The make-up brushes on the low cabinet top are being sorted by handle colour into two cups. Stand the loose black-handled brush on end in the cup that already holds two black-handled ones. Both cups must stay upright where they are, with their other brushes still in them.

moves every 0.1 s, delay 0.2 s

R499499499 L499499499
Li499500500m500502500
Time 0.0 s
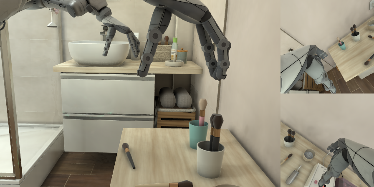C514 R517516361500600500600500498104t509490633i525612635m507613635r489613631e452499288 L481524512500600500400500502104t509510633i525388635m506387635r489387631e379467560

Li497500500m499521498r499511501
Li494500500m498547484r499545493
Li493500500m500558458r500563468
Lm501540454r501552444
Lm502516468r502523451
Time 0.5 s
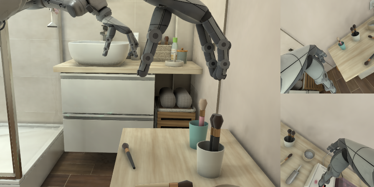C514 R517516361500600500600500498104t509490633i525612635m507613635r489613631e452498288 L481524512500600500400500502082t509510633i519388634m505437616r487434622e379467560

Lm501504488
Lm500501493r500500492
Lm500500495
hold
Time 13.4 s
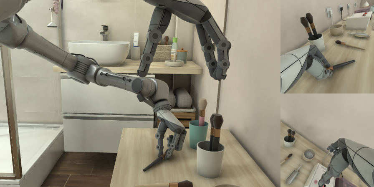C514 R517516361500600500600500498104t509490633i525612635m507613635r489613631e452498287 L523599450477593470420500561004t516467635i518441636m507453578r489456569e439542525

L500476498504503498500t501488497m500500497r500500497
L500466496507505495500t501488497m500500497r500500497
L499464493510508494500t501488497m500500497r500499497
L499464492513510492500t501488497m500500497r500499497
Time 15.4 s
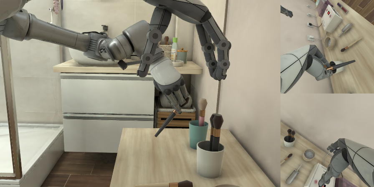C514 R517516361500600500600500498104t509490633i525612635m507613635r489613631e452498287 L528554433549582529470485594004t516467634i518441636m507452568r489453561e457518519

L503493491506513485500t501488497
L503494491505513485500t501488497
L503496492504513485500t501488497
L504497492504513485500t501488497
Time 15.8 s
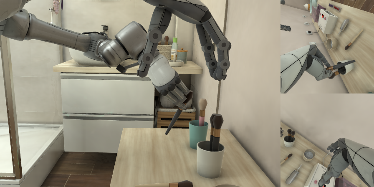C514 R517516361500600500600500498104t509490633i525612635m507613635r489613631e452498287 L531550428572566524486480597004t516467634i518441636m507452568r489453561e457519519

L504498493504513485500t501488497
L505500494503513485500t501488497
L505501496502513485500t501488497
L506503497501513485500t501488497
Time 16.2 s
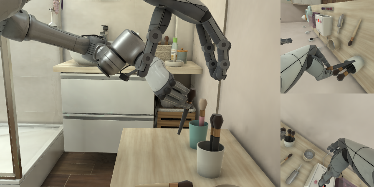C514 R517516361500600500600500498104t509490633i525612635m507613635r489613631e452498287 L534549425585550514497477597004t516467634i518441636m507452568r489453561e455522520

L505504497501513485500t501488497
L505505498501513486500t501488497
L505505499501512487500t501488497
L505505500500509490500t501488497
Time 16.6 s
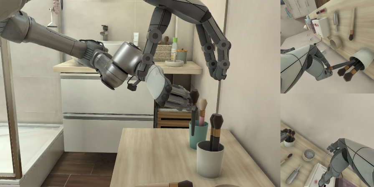C514 R517516361500600500600500498104t509490633i525612635m507613635r489613631e452498287 L537550423595532498510474596004t516467634i518441636m507452568r489453561e450527523

L503504500499507493500t501488497
L501501500499504496500t501488497
L500500500500501498500t501488497
Lt501488497
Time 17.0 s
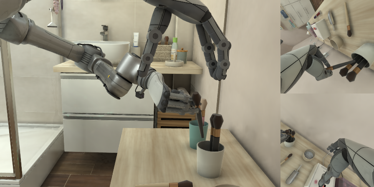C514 R517516361500600500600500498104t509490633i525612635m507613635r489613631e452498287 L538551423597521488517473595004t516467634i518441636m507452568r489453561e447531524

Lt501488497
Lt501488497
Lt501488497
Lt501488497
Lt501488497
Lt501488497
Lt501488497
L499500500t501488497
L500506501t501488496
L501513501499500500500t501488496
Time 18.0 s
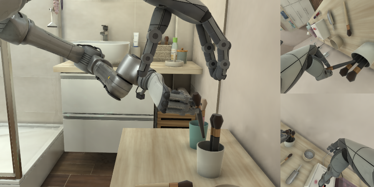C514 R517516361500600500600500498104t509490633i525612635m507613635r489613631e452498287 L539551423597521489517473595004t516467634i518441636m507452568r489453561e447531524

L502520502t501488497
L503525502498500500500t501488497
L505529502t501488497
L506531502498501500500t501488497
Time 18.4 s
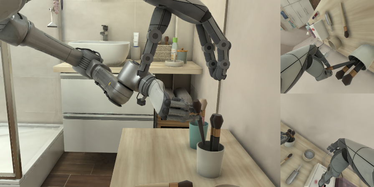C514 R517516361500600500600500498104t509490633i525612635m507613635r489613631e452498287 L540559423597521488517474595004t516467634i518441636m507452568r489453561e445537522

L506530502t501488497
L505527502t501488497
L504522502t501488497
L504516502t501488497
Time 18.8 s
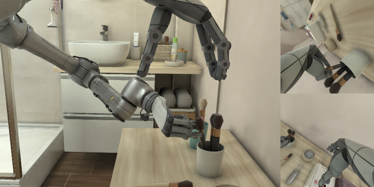C514 R517516361500600500600500498104t509490633i525612635m507613635r489613631e452498287 L542572424597521487518476595004t516467634i518441636m507452568r489453561e442546518

L503511501t501488497
L502507501t501488497
Lt501488497
L499500500t501488497
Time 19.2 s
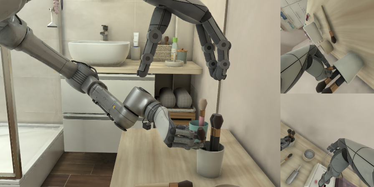C514 R517516361500600500600500498104t509490633i525612635m507613635r489613631e452498287 L544578425597521487518476595004t516467634i518441636m507452568r489453561e441549516

Lt501488497
Lt501488497
Lt500491497i501508497
Lt500497499i500503499
Lt500501500i500499500
hold
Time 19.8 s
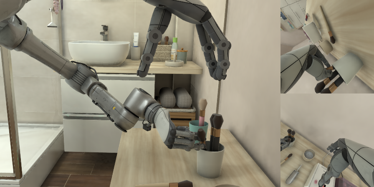C514 R517516361500600500600500498104t509490633i525612635m507613635r489613631e452498287 L544578425597521487518476595004t516467634i518441636m507452568r489453561e440549516

Lt500501500i500499500
hold
Lt500503500i500497500
Lt499505500i499492500m500501503r500501503
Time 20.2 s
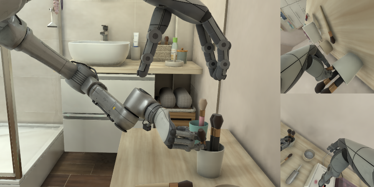C514 R517516361500600500600500498104t509490633i525612635m507613635r489613631e452498287 L544578425597521487518476595007t515469634i518439636m507452568r489453561e440549516

Lt499506500i499488500m500503505r500501505
Lt500503500i499491500m500501508r500501506
Lm500500505r500501506
Lt500498500m500500503r500502505
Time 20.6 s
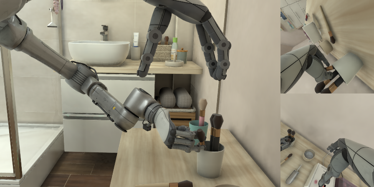C514 R517516361500600500600500498104t509490633i525612635m507613635r489613631e452498287 L544578425597521487518476595016t514474634i517430636m507454572r489454564e440549516

Lt500497500m500500502r500502504
Lm500500502
L498499500m500500502
L493498501m499500502
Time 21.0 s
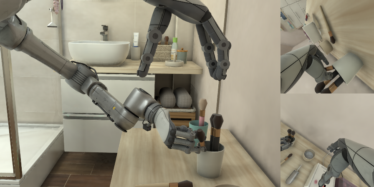C514 R517516361500600500600500498104t509490633i525612635m507613635r489613631e452498287 L544578425597521487518476595015t515472634i517427636m507454577r489457571e440549516

L487496502m499500502
L479492503m500499502
L472489504
L466483505499500500500
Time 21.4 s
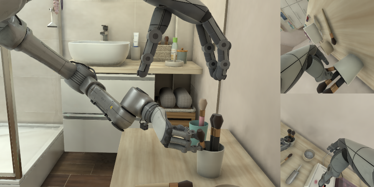C514 R517516361500600500600500498104t509490633i525612635m507613635r489613631e452498287 L539576425597521487518476595015t515472634i517427636m507454579r489457571e438550519

L463478506
L466474505
L471474504
L479477503
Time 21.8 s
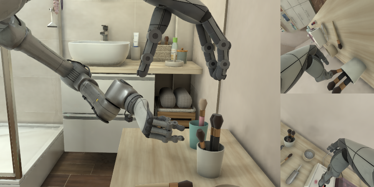C514 R517516361500600500600500498104t509490633i525612635m507613635r489613631e452498287 L525568427597521487518477596015t515471634i517427636m507453580r489457571e431548527

L485482502
L492489500
L497496500
hold
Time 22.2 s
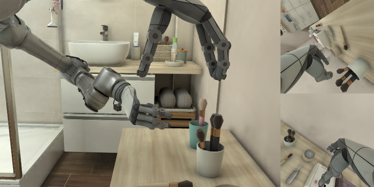C514 R517516361500600500600500498104t509490633i525612635m507613635r489613631e452498287 L519561428597521487518477596015t515471634i517427636m507453580r489457571e430544532

hold
hold
hold
hold
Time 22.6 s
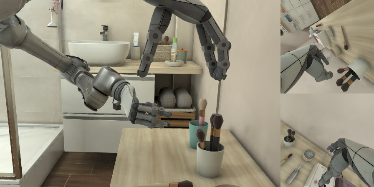C514 R517516361500600500600500498104t509490633i525612635m507613635r489613631e452498288 L519561428597521487518477596015t515471634i517427636m507453580r489457571e430544532

hold
hold
hold
hold
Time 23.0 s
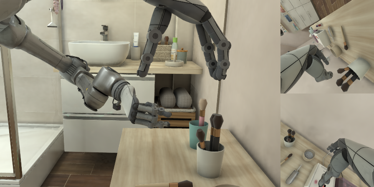C514 R517516361500600500600500498104t509490633i525612635m507613635r489613631e452498288 L519561428597521487518477596015t515471634i517427636m507453580r489457571e430544531

hold
hold
hold
hold
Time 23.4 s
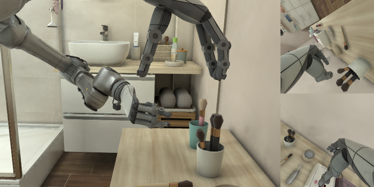C514 R517516361500600500600500498104t509490633i525612635m507613635r489613631e452498288 L519561428597521487518477596015t515471634i517427636m507453580r489457571e430544531

done
